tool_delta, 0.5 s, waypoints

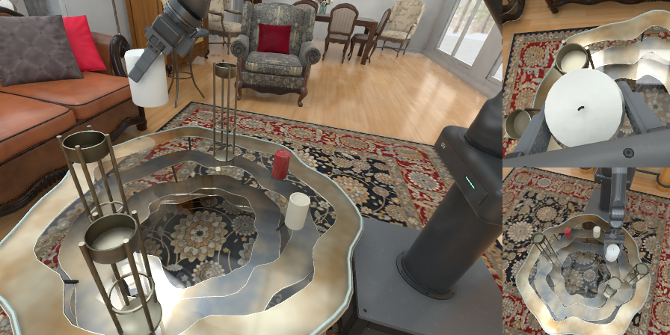R -209 155 552, -65 76 -1, -1 0 100, 74. Camera 1109, 5 57 82, 100 -8 0

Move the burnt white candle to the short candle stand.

R464313565516500481490
